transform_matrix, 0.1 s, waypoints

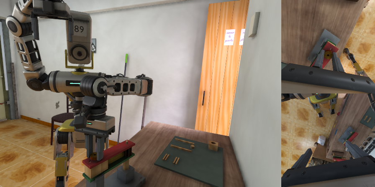R 341 -25 1410, 0 0 -100, 0 100 0, 110. L 551 153 1045, 0 0 -100, -48 -88 0, 26. Base. Camera 989 213 1311, -97 16 -17, 16 99 5
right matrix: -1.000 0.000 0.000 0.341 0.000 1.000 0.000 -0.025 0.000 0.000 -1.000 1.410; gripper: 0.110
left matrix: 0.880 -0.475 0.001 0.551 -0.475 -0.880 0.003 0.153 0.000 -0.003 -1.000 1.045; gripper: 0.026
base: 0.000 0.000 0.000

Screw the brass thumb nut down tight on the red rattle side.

right matrix: -1.000 0.000 0.000 0.340 0.000 1.000 0.001 -0.025 0.000 0.001 -1.000 1.411
left matrix: 0.879 -0.476 0.002 0.551 -0.476 -0.879 0.003 0.153 0.000 -0.003 -1.000 1.046; gripper: 0.017
